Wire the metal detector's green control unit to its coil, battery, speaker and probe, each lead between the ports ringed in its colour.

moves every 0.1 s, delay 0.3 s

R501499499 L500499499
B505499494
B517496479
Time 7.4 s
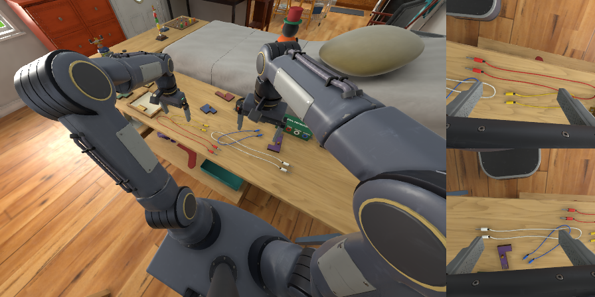C556 R527597329500600500409500542110e543530252 L447623376500600500409500542110e438536303 E524557

B531492463
R503501501 B538490456
R503501501 B532492463
L500499498 B518495479
hold
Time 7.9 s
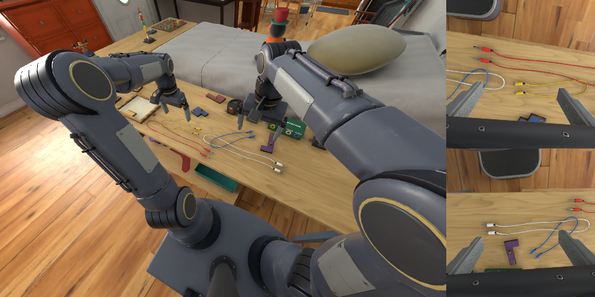C556 R528597329500600500409500542110e542530252 L447622376500600500409500542110e436536301 E524557

hold
hold
hold
hold
hold
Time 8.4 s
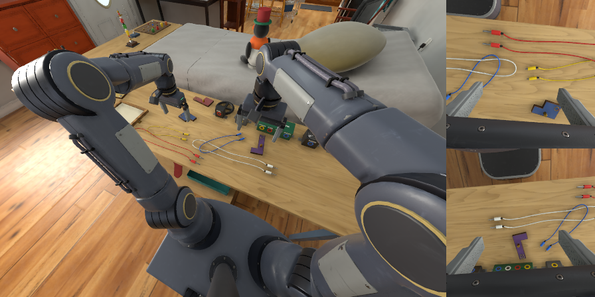C556 R527597329500600500409500542110e543530252 L447622376500600500409500542110e438536303 E524557

hold
hold
hold
hold
R501503499e500503501 L501502499e500503501
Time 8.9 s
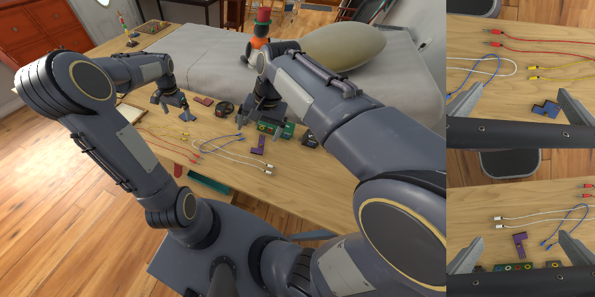C556 R528597329500600500409500542110e543530252 L447623376500600500409500542110e438536303 E524557

R500509499e500510501 L500509499e500510501
R500517498e500518500 L500517499e500518501
R500524498e499522500 L500523498e500523501
R501526499e499522501 L501526498e500523502
R501524499e500522501 L501524499e500522501
R501521499e500522501 L500521499e500522501
R500521498e500522500 L500520499e500522500
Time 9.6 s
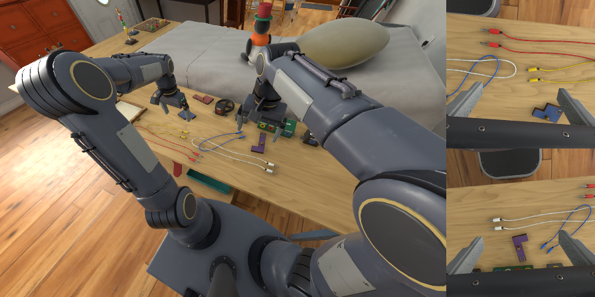C556 R527598329500600500409500542110e543530252 L447623376500600500409500542110e438536303 E524557

R500521498e500522500 L500520498e500522500
R500521499e500522500 L501520499e500522500
R501520499e500523501 L501520499e500522500
R501514499e500522500 L500515499e500521499
R501507499e500514500 L500507498e500513498
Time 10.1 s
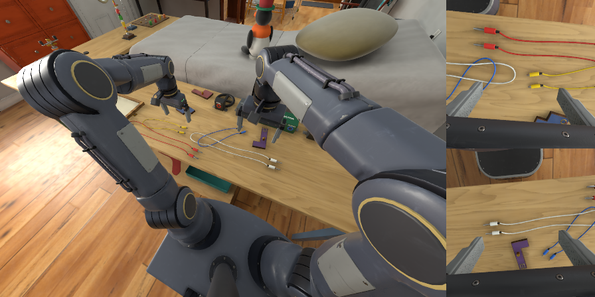C556 R527599329500600500409500542110e543530253 L447624376500600500409500542110e438536304 E524557

hold
hold
hold
hold
R500500498 E499500
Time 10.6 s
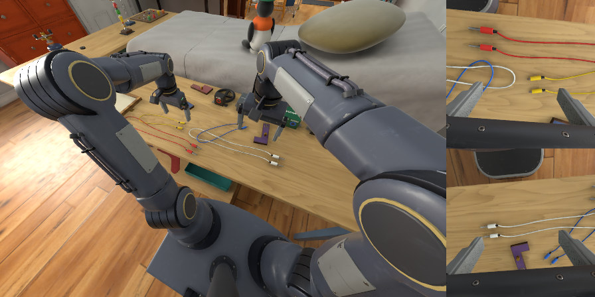C556 R528597329500600500409500542110e543530252 L447622376500600500409500542110e438536303 E524557

E485495
E459487
E429477
E412471
E417473
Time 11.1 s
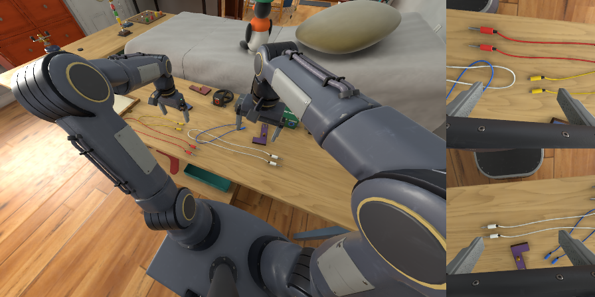C556 R525597330500600500408500540110e542530254 L443623374500600500408500540110e436536301 E523556

E444482
hold
hold
hold
hold
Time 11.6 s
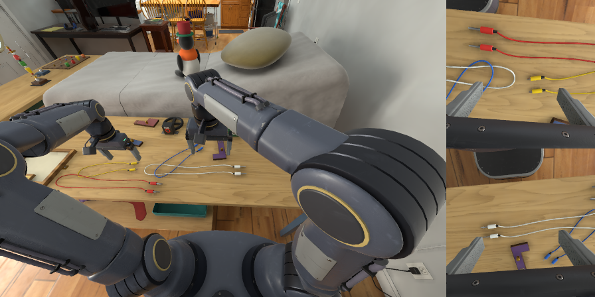C549 R487599331500600500400500503110e531533266 L395625342500600500400500503110e415538271 E501549

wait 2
R511503501501506500460 L513500502501505500460
R522507504502512500460 L528501504502510500460
R535512507504519500460 L544502506503515500460
R542515508505523499500 L552503507504518500500
R547516509505525499460 L558503508504521499460
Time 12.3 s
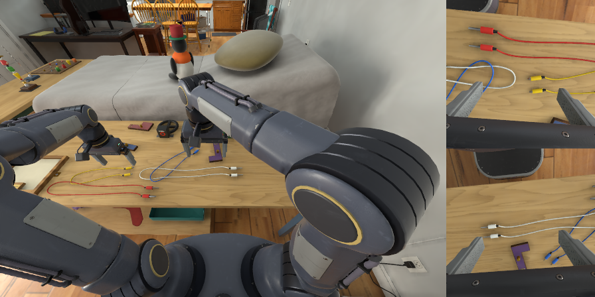C549 R486600330500600500400500504110e531532266 L394626340500600500400500503110e414538269 E500549

R549516509505526498460 L560503508504522498460
R551517510505528497465 L562503508504522498466
R551517509505528497500e504499495 L562503508504521498500
R550516509504527497500 L561504508504521498500
R550516508504527496500 L561504508504522497500
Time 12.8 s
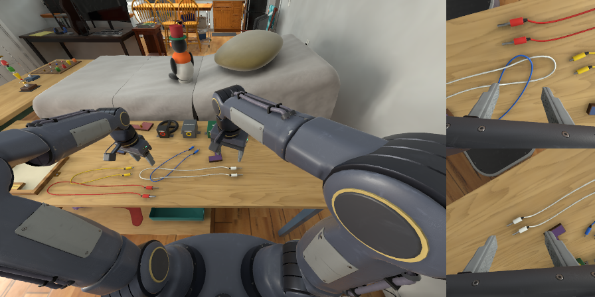C549 R507608335503600507410500543070e539530263 L420627344502600506407500536055e417537269 E500549

R550517508504527495500 L560504508503522497500
R550517508503527495500 L561503508503522497500
R551517508503527495500 L562503508503522496500
R551516508503527495500 L563503508503522496500
R548516507502526495500 L562503507502521496500
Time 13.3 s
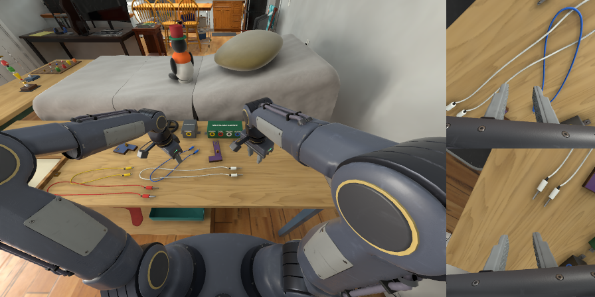C549 R533617340515598510442500581035e540530262 L452630348510599510428500569035e419538277 E500549

R544515506501524495500 L562504507502521496500
R535511505501519496500 L560508507502522496500
R524507503501513497500 L558512506502522495500
R512503501 L554520505501521495500
R504501499500502499500 L547526504501519496500
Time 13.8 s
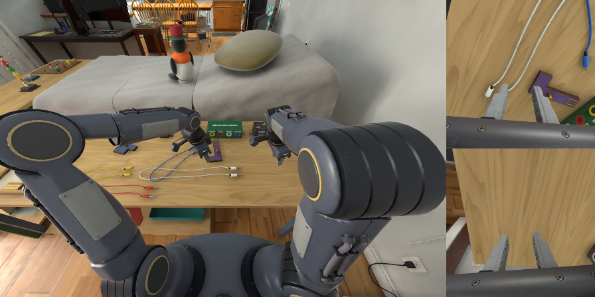C549 R559626344526596504485500599035e533533272 L484632352520598508459500591035e426543293 E500549

L533526503501514497500
R500499499500500500500 L519520501501509498500
R499499499 L509511500
hold
L500499500500500499500
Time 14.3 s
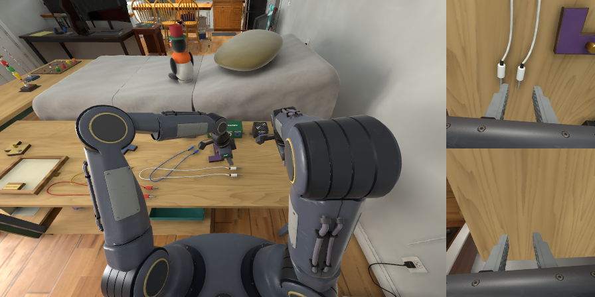C549 R565628345530596501497500600035e531535277 L510642355528596502493500600035e437553310 E500549

hold
hold
hold
hold
R500499499
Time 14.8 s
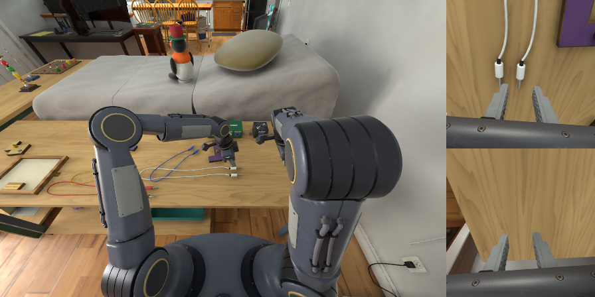C549 R565628345529596501497500600035e532535277 L512645355529596501497500600035e438555313 E500549

R500499498 L499499498
hold
L500499499
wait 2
L500508499
L500517499
L499522499500500501500
L499521499
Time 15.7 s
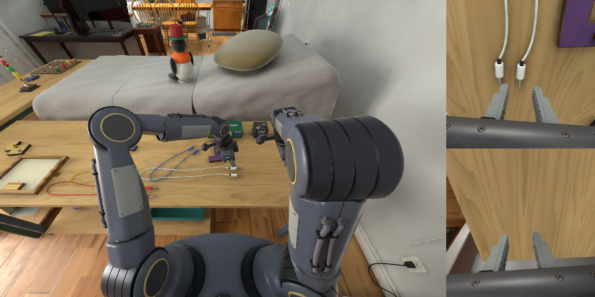C549 R565628344529596501497500600035e532535276 L512645355529596501497500600035e438555312 E500549

R500499499 L500519498
L500516499
L500511499
L499507499
L500503499
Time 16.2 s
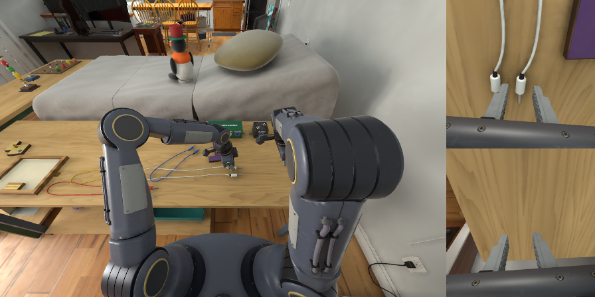C549 R565628344529596501497500600035e532535276 L512655355529596500497500600035e440559316 E500549

L500501500
Le497503502
L500499499501501500465
hold
L500499499500500500500
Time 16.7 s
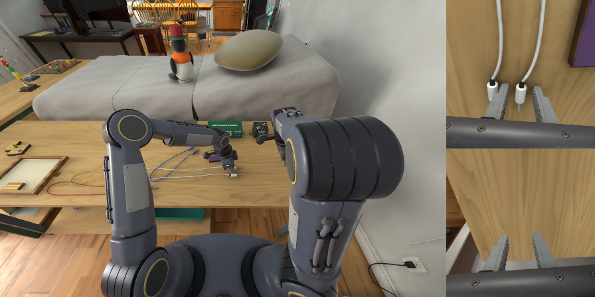C549 R565628344529596501497500600035e532535276 L512659355529596501497500600035e441560317 E500549

hold
hold
hold
hold
hold
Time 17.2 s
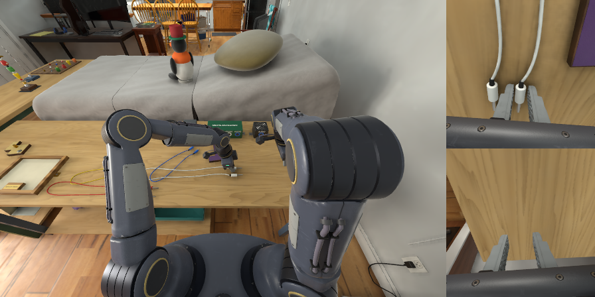C549 R565628344529596501497500600035e532535276 L512659355529596501498500600015e440561318 E500549

L499487499
R498500499 L495474499500497500500
R489502499 L481465501500489500500
R477506499 L467463502500482500500
R463511500 L454468504500475500500
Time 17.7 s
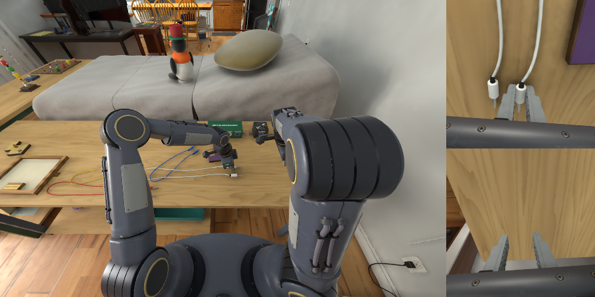C549 R565628344529596501497500600035e532535276 L512656355529596501497500600014e439560317 E500549

R453515500 L449476504500472500500
R450516500 L448481504500471500500
R447517499 L447481504500471500500
R446517499 L446480504500471500500
R447517499 L447481504500471500500
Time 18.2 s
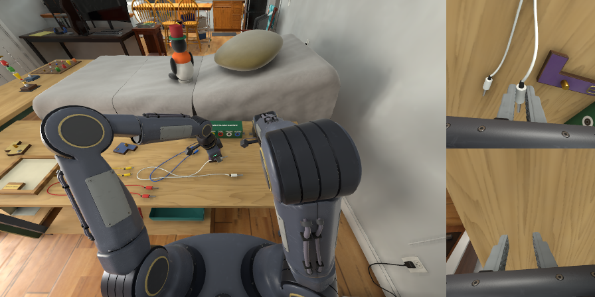C549 R549633345530596501497500600035e524537277 L492641357527596512460500591014e430548302 E500549

R449516500 L448481504500471500500
R454515500 L452483503500474500500
R463512500 L462486502500479500500
R476508499500501501500 L475491501500486501500
R489503499 L488495500500493501500
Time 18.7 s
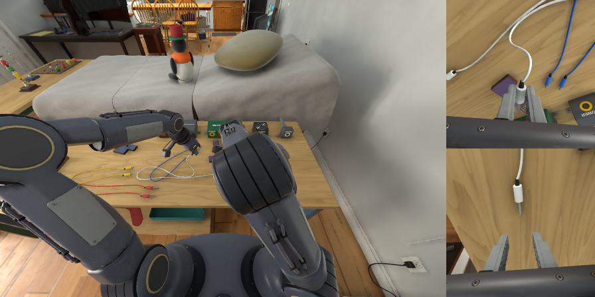C549 R521642345530595501497500600035e509544278 L464631360518595524419500558014e423540285 E500549

R497501499 L497497499
hold
L501499499500500500500
hold
hold
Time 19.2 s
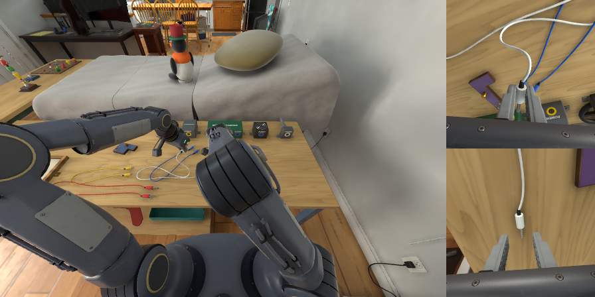C549 R512645345529596500498500600035e503548278 L455627360513596527410500543014e421538279 E500549

hold
R502499500 L502500500
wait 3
R500508499500499500500
R500517498
R500522498 L501499499
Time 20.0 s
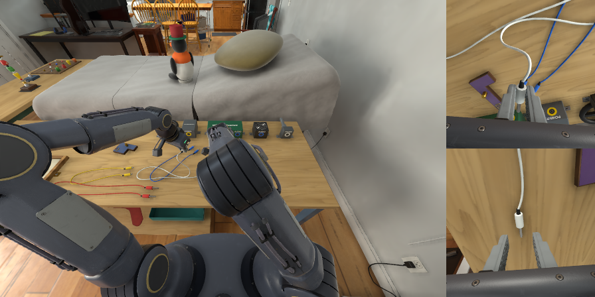C549 R513645345529596500498500600035e503548278 L455628360513596526410500543014e421538279 E500549

R500521499
R500519499
R501516498
R501511499
R501507499
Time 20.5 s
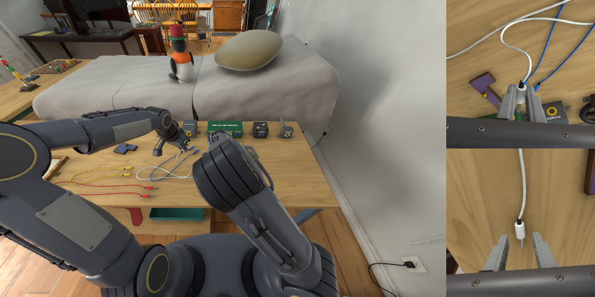C549 R512653345529596501497500600035e501551281 L455628360513596526410500543014e422538279 E500549

hold
R501501499
R501500499501499500465
hold
hold
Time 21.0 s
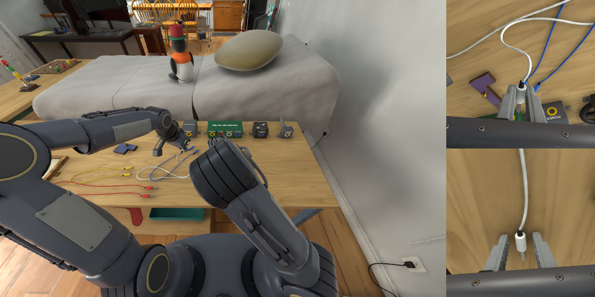C549 R512659345529596501497500600035e499554283 L455628360513596526410500543014e422538279 E500549

hold
hold
hold
hold
hold
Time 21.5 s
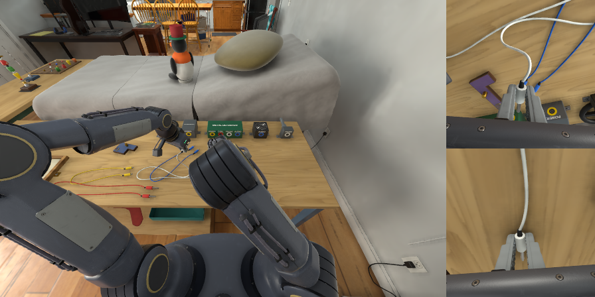C549 R513659345529596502496499600014e499553283 L455628360513596526410500543014e422538279 E500549

R501487500 L499488498500499500500
R502472500500499500500e507489489 L497476496500497500500
R507457500500495500500e515481484 L496465495500495500500
R512447501500491500500e524476481 L495458494500495501500
R519443503500486500500e532473481 L494453494500494501500
R523442503500483500500e536474481 L493450493500494500500
R524444503499481500500e538477482 L493449493500494500500
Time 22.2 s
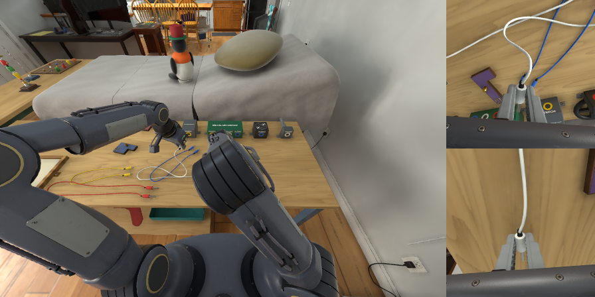C549 R514649345529596503493499600014e502549279 L454620359512596527408500540014e421537274 E500549

R524444504499481500500 L493448493500494500500
R524444504500481500500 L494449493500493500500
R524444503500481500500 L495450493500493500500
R525445503500481499500 L500450493500493501500
R524445503500482499500 L505451494500493501500
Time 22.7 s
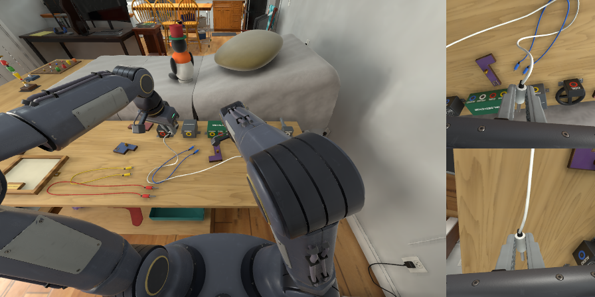C549 R524619347526596510464500593014e522536269 L450594356509596528405500530014e421535265 E500549

R524444503500482500500 L514454494500493500500
R524443503500481500500 L524458494500493500500
R528445503500480500500 L536468496500493500500
R531448503500480500500 L545479498500494500500
R537454503500480500500 L550489499500495500500
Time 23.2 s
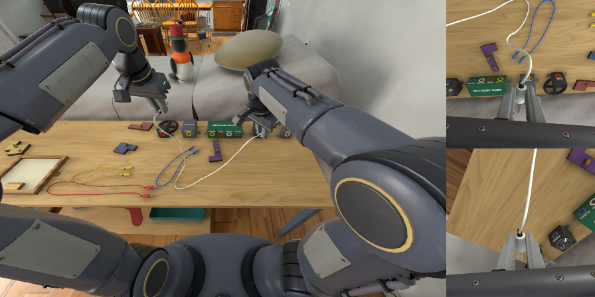C549 R536590349521596519435500576014e542530262 L451568353505596529402500517014e422534266 E500549

R543460503500480499500 L551496500500496500500
R550469502500480499500 L550504502500497500500
R554478501500482500500 L548510504500497500500
R557486500501483500500 L545517506500497500500
R558494501501484500500 L541523509
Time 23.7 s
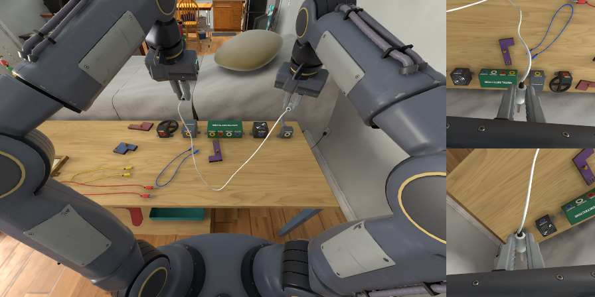C549 R554565351513596525412500547014e556530261 L473558353502596529400500507014e432534277 E500549

R557503502500485499500 L534530512501498499500
R556512505500486499500e504503516 L528537515
R547524510500487499500 L519541516500499500500
R539535514501489499500 L513544518
R525546518500493500500 L508545518e503509518
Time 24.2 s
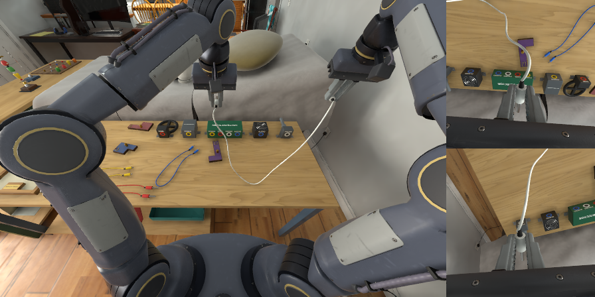C549 R584559352505596528402499519014e565532264 L496568357500596529400499502014e443536286 E500549

R511551520500496500500 L505545518
R500554522 L504545518500500499500
R495555522501499499500 L504546518
R492555522 L504546518
R492554522 L504546518
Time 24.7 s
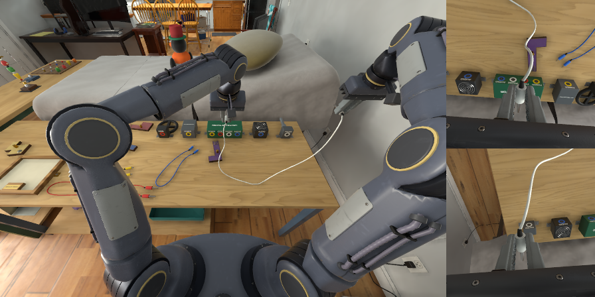C549 R602579360500596528400499502014e566534274 L503592366499596529400499501014e447541295 E500549

R491555522e491512531 L505546519
R492555522 L505546519
R492555522 L504546519
R493554522 L504544519
R493552521 L504540518
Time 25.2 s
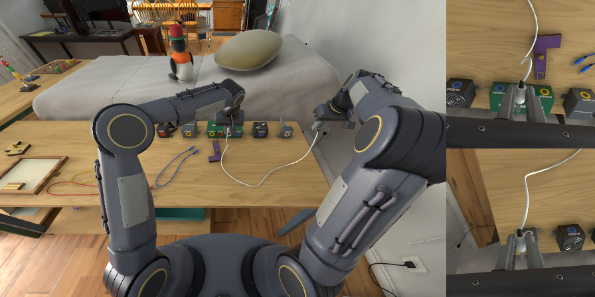C549 R599608372500596529400500501014e563538286 L506617376500596529400500501014e451547305 E500549

R493551522 L502537519
R495542522 L501530518
R497530521 L501522517
R497521520 L501516515
R499514517 L500512514
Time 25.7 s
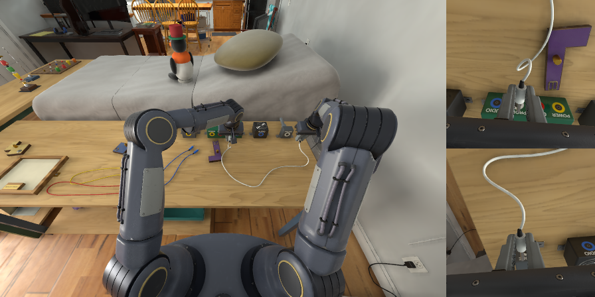C549 R596637384500596529400500501014e562549304 L508639387500596529400499501014e457558315 E500549

R499506509 L499506508
R499501502
hold
hold
hold
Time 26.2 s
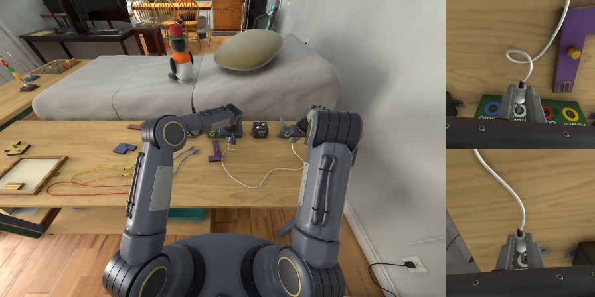C549 R595649393500596529400500501014e562558313 L509648394500596529400500501014e460566320 E500549

hold
R499498499 L499499499
R498498499 L498499499
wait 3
R499505504 L499505504
R498509508 L499510507499500500500
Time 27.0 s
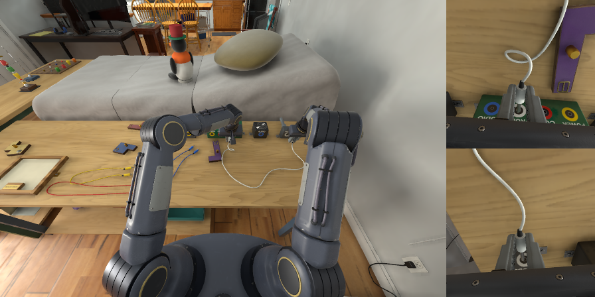C549 R595648393500596529400500501014e562557313 L508648394500596529400500501014e460566321 E500549

R498509509 L498510509
R498503508 L499504507
R499500506 L499500506
R499499507 L500500506
R499499508e497509508 L499500508
